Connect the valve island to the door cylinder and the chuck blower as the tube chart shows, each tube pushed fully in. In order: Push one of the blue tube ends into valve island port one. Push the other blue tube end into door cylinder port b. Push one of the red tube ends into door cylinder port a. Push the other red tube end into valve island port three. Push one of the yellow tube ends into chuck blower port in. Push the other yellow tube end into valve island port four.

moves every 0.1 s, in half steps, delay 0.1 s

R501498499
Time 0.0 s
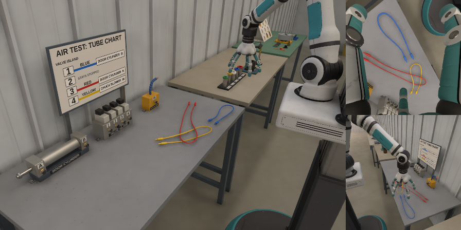C530 R603624604500600500454500411158t500410647i585472647m553573647r447573647l415472647e635504526

Ri502499499l498499499
Ri510497495l490497495
Ri519494490l481494490
Ri518494489l482494489
Ri517495487l483495487
hold
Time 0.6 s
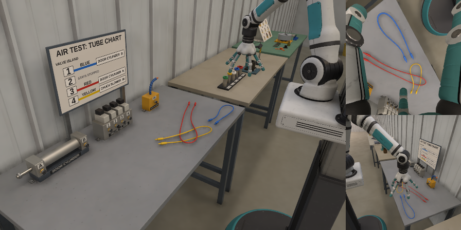C530 R603624603500600500454500411158t500410647i604466637m553573647r447573647l396466637e635504526

Ri509497492l491497492
hold
Ri504498496l496498496
R507516496t500504500m498497500r502497500
R514542491t500507500m496494500r504494500
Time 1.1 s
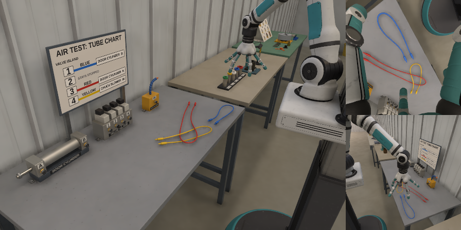C530 R603624604500600500454500411158t500410647i612463630m553573647r447573647l388463630e635504526

R520572486500498500500t500510500m494492500r506492500
R524594484500496500500t500510500m494492500r506492500
R525608483t500508500m494492500r506492500
R522614486501496501500t500506500m494492500r506492500
R517614489t500505500m494491500r506491500
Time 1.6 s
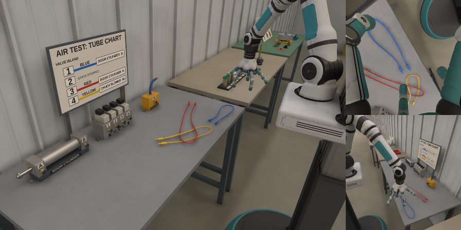C530 R608647600500600499456500410133t500425647i612463629m544560647r456560647l388463629e632508535

R513612490501496499500t500506500m494491500r506491500
R508594494t500507500m494491500r506491500
R504570496501498501500t500508500m493491500r507491500
R503540497t500508500m493491500r507491500
R503514497t500508500m493491500r507491500
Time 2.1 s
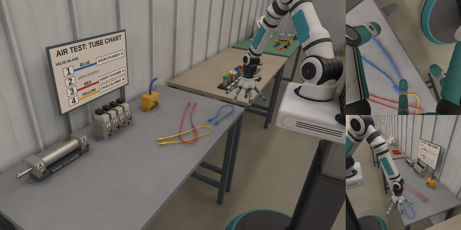C530 R610672599500600499459499409104t500436647i612463629m534547647r466547647l388463629e627520551

Rt500508500m493491500r507491500
R500498497t500508499m493491496r507491496
Rt500508499m493491492r507491492
Rt500509500m494491489r506491489
Rt500510499m494492490r506492490
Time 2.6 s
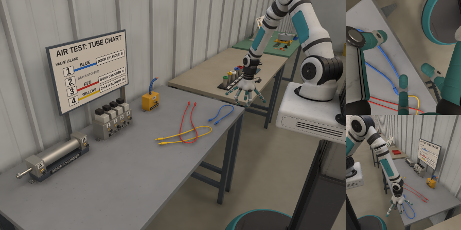C530 R610673599500600500459500409071t500448646i612463629m523532641r477532641l388463629e627521552

R503496497t500511495
Rt500511491m497496497r503496497
Rt500511489m498497499r502497499
Rt500510491m498497499r502497499
Rt500507497m498497498r502497498
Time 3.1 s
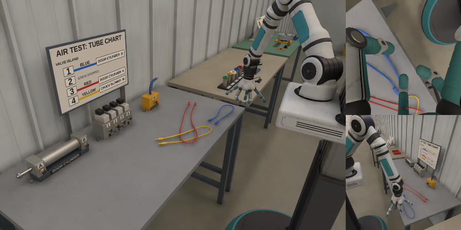C530 R610673599500600500459500409046t500467636i612463629m517524633r483524633l388463629e627521552

Rt500496503m500499500r500499500
Rt500497499 B504505500
Rt500502498m500500501r500500501 B512516500
Rt500505496m498497498r502497498 B521528500
Rt500510494i496502504m494492494r506492494l504502504 B529538501
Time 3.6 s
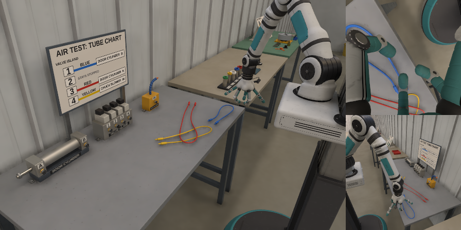C530 R607673597499600500459499409042t500469633i612463629m517523633r483523633l388463629e624521550

Rt500500499i501500500m500501500r500501500l499500500 B534544501
Rt500499502m502503502r498503502 B534545501
B531541500
R506498500500500500500 B525533500
B517521500
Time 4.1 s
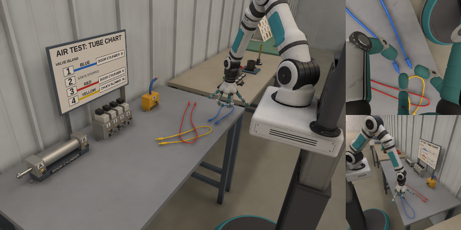C530 R580673584500600500459500409039t500472633i612464630m516522632r484522632l388464630e599521538

B508509501
R507500504 B508501501
B517498500
B527497500
B529498500
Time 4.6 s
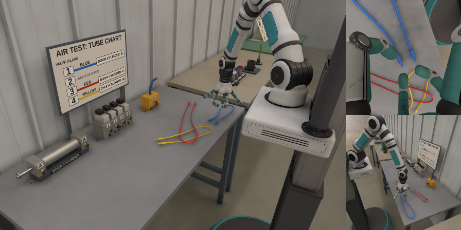C530 R573672584499600500459500409040t500472633i612464630m516522632r484522632l388464630e590521537

B523499500
hold
hold
hold
hold
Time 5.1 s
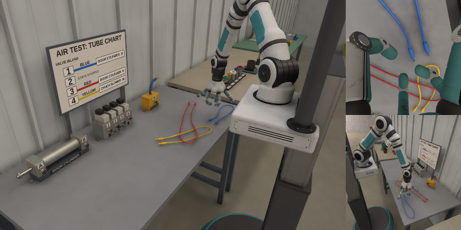C530 R566673588500600500459500409040t500472633i612464630m516522632r484522632l388464630e582521542

hold
hold
hold
hold
R503502497
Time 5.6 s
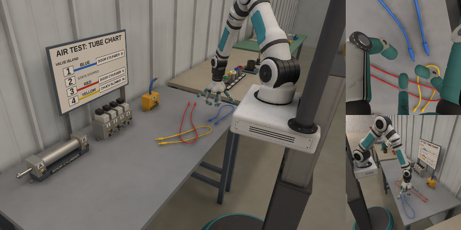C530 R565673588500600500459500409040t500472633i612464630m516522632r484522632l388464630e582521542

R500520497500496500500
R497542494500492500500
R497562494500490500500
R499570496500490500500
R500562497501492501500
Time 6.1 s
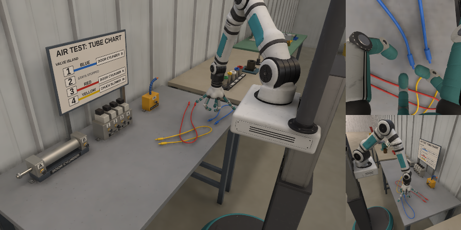C530 R565683588500600500464500407040t500472633i612464630m516522632r484522632l388464630e580527547

R500546497
R501532496
R501522496
R501512499
hold
